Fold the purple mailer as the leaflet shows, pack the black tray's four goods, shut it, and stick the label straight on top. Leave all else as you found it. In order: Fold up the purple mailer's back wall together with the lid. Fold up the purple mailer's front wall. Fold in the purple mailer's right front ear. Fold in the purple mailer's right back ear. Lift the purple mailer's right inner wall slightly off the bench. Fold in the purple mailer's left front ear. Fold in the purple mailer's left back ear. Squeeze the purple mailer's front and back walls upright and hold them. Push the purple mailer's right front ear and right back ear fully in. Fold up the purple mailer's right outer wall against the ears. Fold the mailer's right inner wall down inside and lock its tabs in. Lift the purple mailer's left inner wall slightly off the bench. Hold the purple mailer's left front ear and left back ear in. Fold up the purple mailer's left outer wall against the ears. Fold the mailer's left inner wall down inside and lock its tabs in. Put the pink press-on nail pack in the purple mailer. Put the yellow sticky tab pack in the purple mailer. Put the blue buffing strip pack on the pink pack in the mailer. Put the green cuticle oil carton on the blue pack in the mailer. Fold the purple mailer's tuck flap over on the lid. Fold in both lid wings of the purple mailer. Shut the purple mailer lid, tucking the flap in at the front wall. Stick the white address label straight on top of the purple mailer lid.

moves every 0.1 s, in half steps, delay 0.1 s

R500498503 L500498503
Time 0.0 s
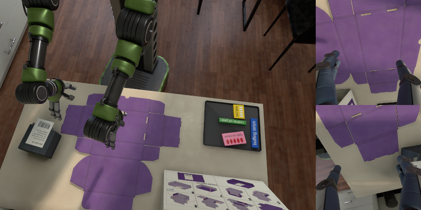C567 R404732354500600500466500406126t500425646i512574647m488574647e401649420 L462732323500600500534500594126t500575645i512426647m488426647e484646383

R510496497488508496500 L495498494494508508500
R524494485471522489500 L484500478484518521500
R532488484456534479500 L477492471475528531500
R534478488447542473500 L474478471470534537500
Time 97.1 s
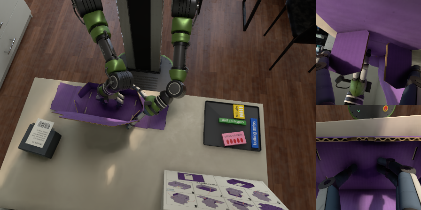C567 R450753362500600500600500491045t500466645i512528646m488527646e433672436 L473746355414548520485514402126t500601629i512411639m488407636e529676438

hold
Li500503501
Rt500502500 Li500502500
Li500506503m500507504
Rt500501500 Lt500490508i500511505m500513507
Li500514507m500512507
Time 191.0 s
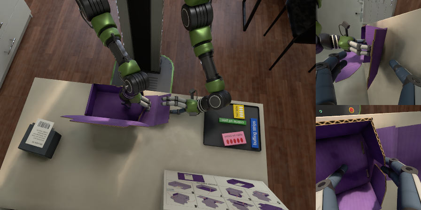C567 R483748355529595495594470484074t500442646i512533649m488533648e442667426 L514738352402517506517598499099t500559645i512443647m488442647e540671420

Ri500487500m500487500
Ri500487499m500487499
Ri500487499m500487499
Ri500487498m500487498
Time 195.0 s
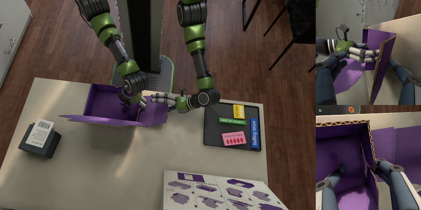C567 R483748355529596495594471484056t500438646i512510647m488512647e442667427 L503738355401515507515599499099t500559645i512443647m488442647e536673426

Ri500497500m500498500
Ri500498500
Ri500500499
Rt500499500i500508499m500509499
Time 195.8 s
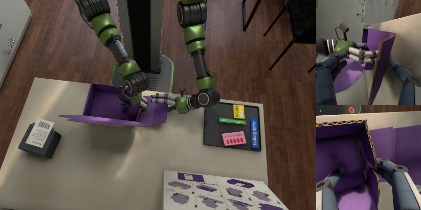C567 R483748355529595495594470484065t500437645i512517646m488520647e442667427 L503738354401515507515599499099t500559645i512443647m488442647e536673426

Ri500499500
hold
Ri500499500
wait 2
R496508502498500493500i500499500
R493514502496500485500m500499500
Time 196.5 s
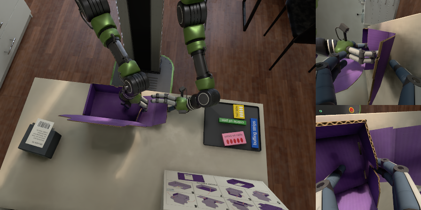C567 R483748355530595495594470484064t500437645i512517646m488520647e441667427 L503738355401515507515599499099t500559645i512443647m488442647e536673426

R491516506495500476500 L492498501
R489518504494500471500 L484498501500502500500
R488518506495500466500m500498499 L477496501500502503500
R489518504495500466500i500498500 L474496501501502506500
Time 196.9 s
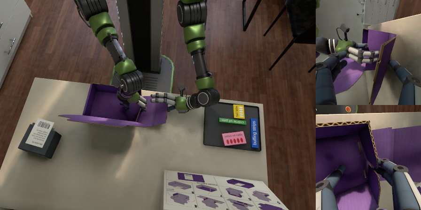C567 R482747355538592493591461484063t500439645i512517647m488520647e438669430 L501738355401515507515599499099t500559645i512443647m488442647e536673426

R492520504496498472500m500497499 L476490502500502510500
L480482500502500511500
Ri500498500 L484478501502500514500
L487476500500500513500
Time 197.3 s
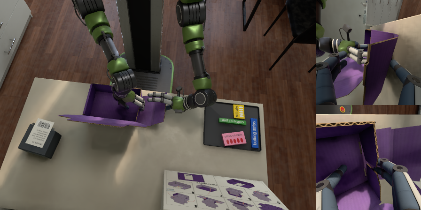C567 R481746355544589492588455484059t500441645i512516647m488518647e435670432 L498736355401511508511599499100t500559645i512443647m488442647e535673426

Rm500501500 L490484500t500500501
Ri500500499 L493490500501500506500
Ri500501499m500502501
Ri500502498m500501500
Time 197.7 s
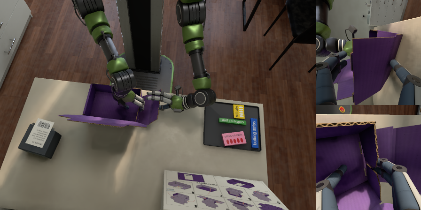C567 R481746355544589492588455484059t500441645i512516646m488519647e435670432 L497733356400506508506600499101t500560646i512443647m488442647e535673426

Ri500502499 Lt500498500
Ri500501501
Ri500500501m500499500
Ri500499501 Lt500498500
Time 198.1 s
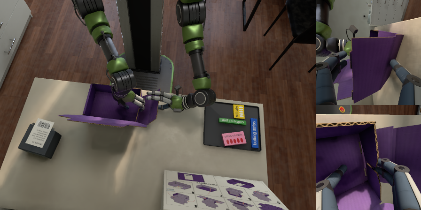C567 R481746355544589492588455484061t500441645i512518647m488520647e435670432 L497733356400505508505600499101t500560645i512443647m488442647e535673426

hold
R500522503497498478500i500498500
R494516505495498464500i500497500 L495498496
R488512506491498451500i500496499m500498499 L494494495500500503500t500498501
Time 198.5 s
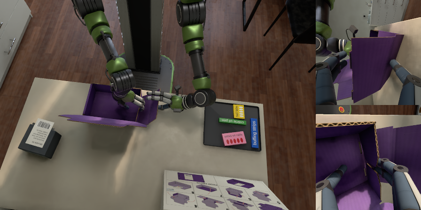C567 R480745355550586491585450484060t500441645i512517647m488519647e434671433 L496733355400505508505600499100t500560645i512443647m488442647e535673426

R484510508489498442500 L491490496501500506500
R484510508488498436500 L490488497502500511500t500497501
R484512508488498436500i500499499 L487486500501500516500
R485512506488498436500t500496500i500501499 L484486501502500517500t500497500
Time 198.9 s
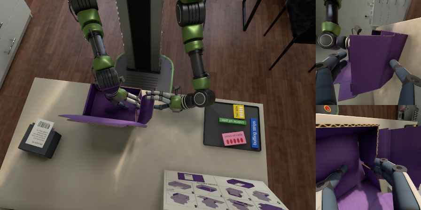C567 R477743355568572488571431487054t500445646i512515646m488518647e427673440 L495731355400501508501600500100t500559646i512443647m488442647e535673425

R485512506490498440500i500503500m500499500 L480488500502500517500
R486510509493500450500i500504501m500500501 L479490502501500516500
R491508508493500465500i500504501 L478490503499500514500
Ri500502501 L480494503502500511500
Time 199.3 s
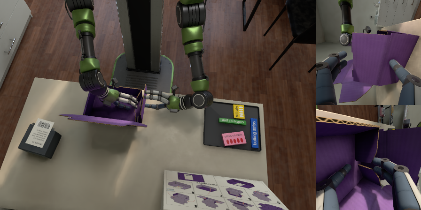C567 R475743355584552485551414491051t500451646i512520647m488519647e424675444 L491729355401492508492600501100t500559645i512443647m488442647e535673424

Ri500499501
Ri500497500 L499500502500500500500
L513502500499500494500
L521506498498500486500
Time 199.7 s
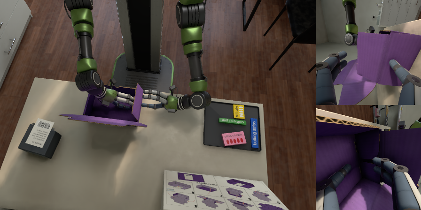C567 R475743355585550485549413492051t500451646i512518647m488519647e423675444 L491729355401492508492600501099t500558645i512443647m488442647e535673424

L527512497498500479500
L526518499497500473500
L524522498497500473500t500501500
L520526500497500473500
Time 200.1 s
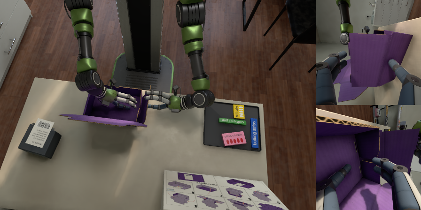C567 R475743356585550485549413492050t500451646i512517647m488519647e423675444 L496732355401506508506600500098t500558646i512443647m488442647e535674426

L518526499498500476500
L514520498498500479500t500501500
L508512499
Lt500501500
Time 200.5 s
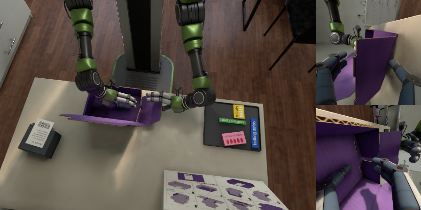C567 R475743356585550485549413492050t500451646i512517647m488519647e423675444 L497736355402516508516599499099t500558646i512443647m488442647e534674427

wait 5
L500500503
hold
hold
hold
R509496504t500511500i500518500m500518499 L502498501
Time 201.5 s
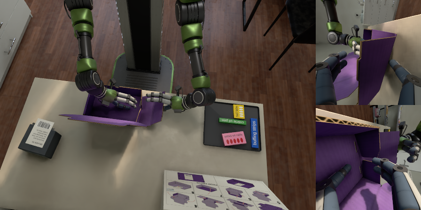C567 R475743356585550485549413492050t500451646i512517647m488519647e423675444 L498736355402517508517599499100t500559646i512443647m488442647e534674428

R512482504t500508499i500525499m500524499
R510462503t500508499i500523499
R499446502501504498500t500501499
R474458505505518506500t500498500 L499498504
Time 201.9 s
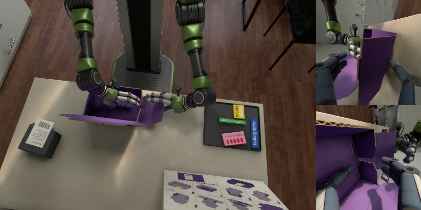C567 R476739356586549485548413492065t500459645i512541647m488541647e423675446 L498736354402517508517599499100t500559646i512443647m488442647e534674428

R449480505509534514500m500502500
R433500503512548521500
R425510504514554525500t500499500
R422512502514558525500
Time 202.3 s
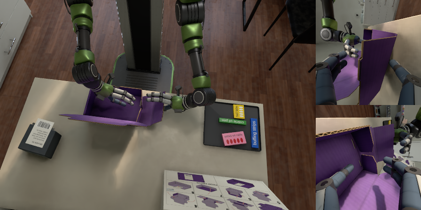C567 R467737356576558471553419476069t500457645i512542646m488542647e422676452 L498736355402517508517599499100t500559646i512443647m488442647e534674428

R420512503514558528500
R426514505512554524500
R435518504511548523500
R448520506508538516500
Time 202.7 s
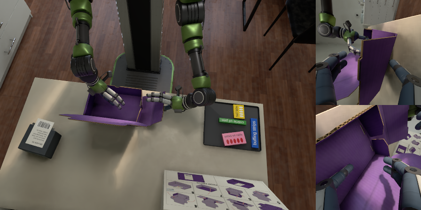C567 R455740356556570455553428454069t500456645i512543646m488542647e421676457 L498736355402517508517599499100t500559646i512443647m488442647e534674428

R462522504506528512500
R476528505504518508500
R488534503
R496538502
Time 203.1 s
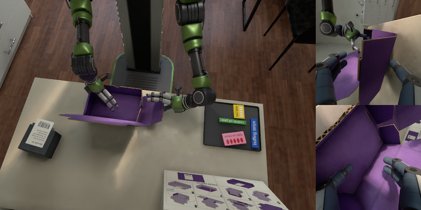C567 R450744356546574451550433446069t500456645i512543646m488542647e421676458 L498736355402517508517599499100t500559646i512443647m488442647e534674428

R499536502
R499526502
Rt500496501
Rt500492501
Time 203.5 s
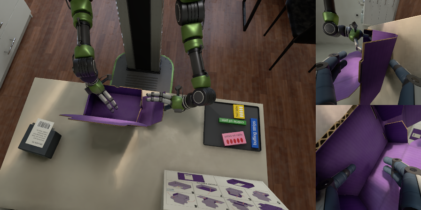C567 R449747356545575451551434445062t500464644i512543646m488542647e421676457 L498736355402517508517599499100t500559646i512443647m488442647e534674428

Rt500489502
Rt500487502
Rt500485502
Rt500483502
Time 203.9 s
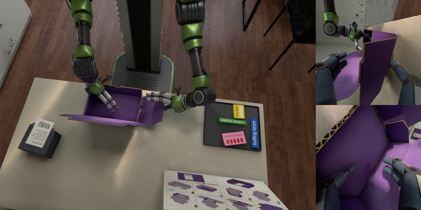C567 R449747356545575451551434445062t500464644i512543646m488542647e421676457 L498736355402517508517599499100t500559646i512443647m488442647e534674428

Rt500482501
Rt500481501
Rt500480501
R503518500t500479500
R503520500t500478500 L496496495499502504500
R503524500t500477500 L495490494500502510500
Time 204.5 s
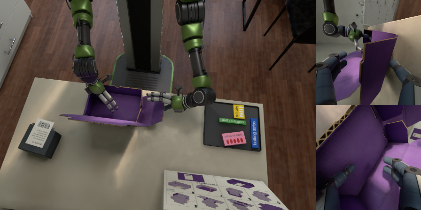C567 R449747356544575451551434445064t500462645i512543646m488542647e421676457 L498736355402517508517599499100t500559646i512443647m488442647e534674428

Rt500476500 L493486492500502513500
Rt500475499 L492482494501500516500
Rt500474499 L490482497501500518500
Rt500473499 L490484500502500517500
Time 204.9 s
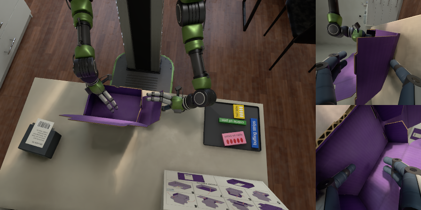C567 R449747356544575451551434444064t500462645i512543646m488542647e421676456 L497733354401510509510599499101t500560645i512443647m488442647e535673425

Rt500472499
Rt500471498 Lt500498500
Rt500470498 L497498498
Rt500469498
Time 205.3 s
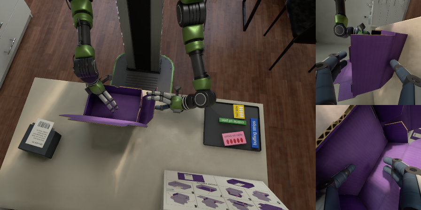C567 R449747356544575451551434444065t500461645i512543646m488542647e421676456 L496732355400504509504600500101t500560645i512443647m488442647e535673425

hold
Rt500469497
Rt500469497
Rt500469497
Rt500469497 L496502495
Rt500468496 L494502495
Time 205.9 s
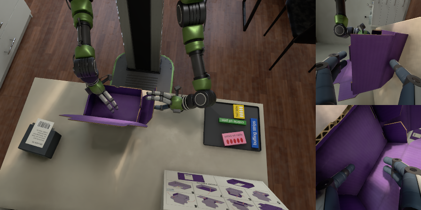C567 R450746356544575451551434444066t500459645i512543646m488542647e421676456 L496731355400504509504600500100t500559645i512443647m488442647e535673425

hold
Rt500468496 L495500496t500498501
Rt500468496
hold
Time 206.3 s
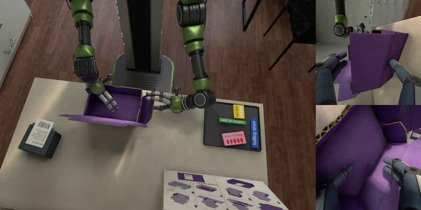C567 R450746355544575451551434445067t500458645i512543646m488542647e421676456 L496731354400504509504600500099t500559646i512443647m488442647e535673424

Rt500468496 Lt500499500
hold
L494498498499500504500
L488494499501500508500
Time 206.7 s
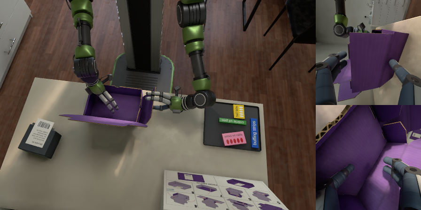C567 R450746355544575451551434445067t500458645i512543646m488542647e421676456 L496731354400503509503600500099t500559646i512443647m488442647e535673424

L483490500502500514500
Rt500467496 L479490502501500518500
L477492501501500518500t500499500
L476494502502500517500t500499500
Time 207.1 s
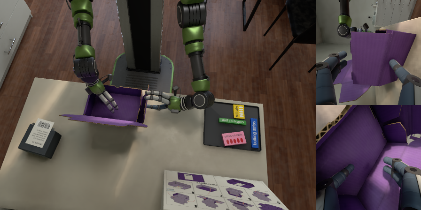C567 R450746355544575451551434445067t500458645i512543646m488542647e421676456 L493729355401494509494600500099t500559645i512443647m488442647e535673423

L480496500502500511500t500499500
hold
Rt500467495 Lt500499500
hold
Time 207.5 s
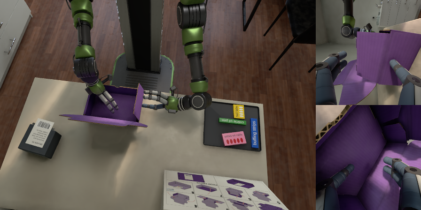C567 R450746355544575451551434445068t500458645i512543646m488542647e421676456 L491729355401490509490600501100t500560645i512443647m488442647e535672422

hold
L494506498t500493500i500506500m500506500
L494510498500498500500t500487500i500512500m500512500
L494514498t500487500i500512500m500512500
Rt500468496 L494516498501498498500t500486501i500512500m500512500
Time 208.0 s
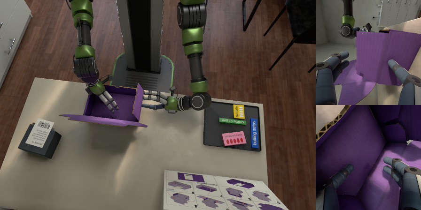C567 R450746355544575451551434445068t500458645i512543646m488542647e421676456 L491730355401490509490600501082t500551645i512452647m488452647e535672422

L492516497501498498500t500487501i500512500m500512500
L492518497500498497500t500487500i500512500m500512500
L492516497500496497500t500497500i500502500m500502500
L493518500t500488498i500509499m500509499
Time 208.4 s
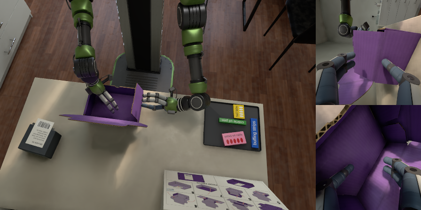C567 R450746355544575451551434445068t500458645i512543646m488542647e421676456 L490733354401492507492600500057t500538645i512464647m488463647e535672421

Rt500469496 L493518500t500479495i500517497m500517497
L493518500501498498500t500474493i500521496m500521496
L494516498500498497500t500504502i500498501m500498501
L494518498501498496500t500515504
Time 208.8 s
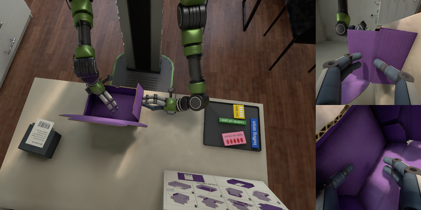C567 R450746355544575451551434445068t500458645i512543646m488542647e421676456 L490736355400493506493600500030t500522643i512476645m488475645e535672420

L495518496t500522505
Rt500469497 L494518498500496497500t500516502
L494518498t500511501
L494516498501496498500
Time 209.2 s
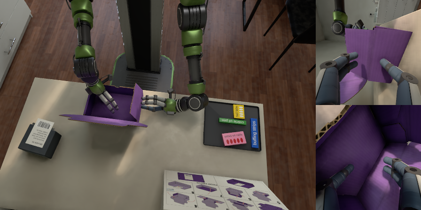C567 R450746355544575451551434445068t500458645i512543646m488542647e421676456 L490738354400494504494600500053t500538646i512468647m488468647e535671419

Rt500470497 L494512498501498498500t500504501i500499500
Lt500502501
Lt500500501
hold
Lt500499500
